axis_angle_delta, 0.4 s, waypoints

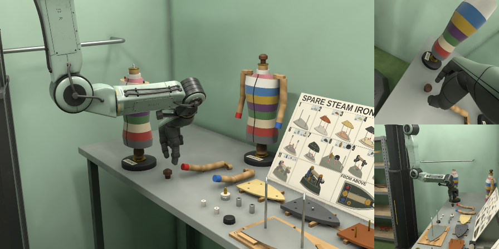R 393 163 81, -1 0 -100, -15 99 1, 28, tips 20 23 149, 20 87 150, 8 53 90, -14 48 80. Base. Camera 43 -1259 598, 27 93 -27, 96 -28 -2

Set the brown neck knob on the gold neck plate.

position: 0.0 -0.2 -1.7; rotation: -0.04 -0.37 0.93 0.8; gripper: 2.7; thumb: 0.0 0.1 0.0; index: 0.0 0.0 0.0; middle: 0.0 0.0 0.0; ring: 0.0 0.0 0.0
base: 0.0 0.0 0.0
